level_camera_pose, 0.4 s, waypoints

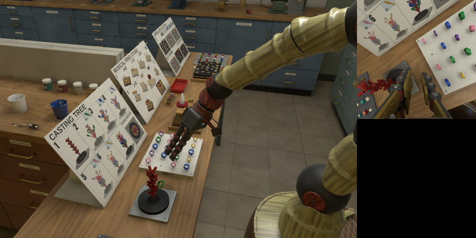R -13 620 741, -49 87 -5, 57 37 73, 19. Base. Camera 1594, 0 55 84, 100 0 0
R497655435451587495557537573019 B500500500

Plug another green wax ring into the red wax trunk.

R497663454474597505528502596019
